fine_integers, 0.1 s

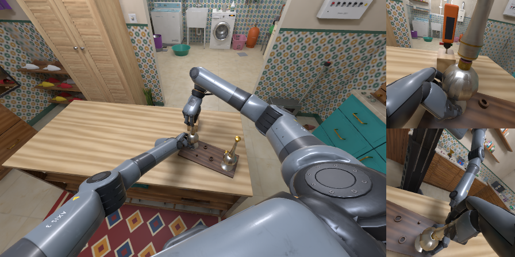R 575 -207 222, 1 1 -100, -53 85 0, 7, tips 17 35 123, 25 58 125, 6 58 125, -13 42 57. L 582 -199 27, -25 -64 -73, -95 29 7, 24, tips 21 -18 124, 26 -74 124, 6 -44 69, -13 -42 61. Base. Camera 118 -27 738, 61 -24 -75, -37 -93 0
57516,-20651,22153,-8592,30151,56,708,1683,3454,12334,2453,5849,12477,560,5775,12497,-1346,4189,5710,58164,-19885,2742,14814,-19472,5076,2445,2134,-1815,12393,2600,-7392,12446,560,-4427,6919,-1334,-4157,6112,0,0,0

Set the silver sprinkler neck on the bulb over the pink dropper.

57771,-20750,21374,-8596,30184,75,0,1819,4986,11821,2357,5133,12222,560,4874,12087,-1330,4181,5736,58011,-19493,1417,14965,-19521,4810,913,1784,-2728,12202,2584,-6735,12367,560,-4427,6931,-1338,-4157,6060,-1,0,4
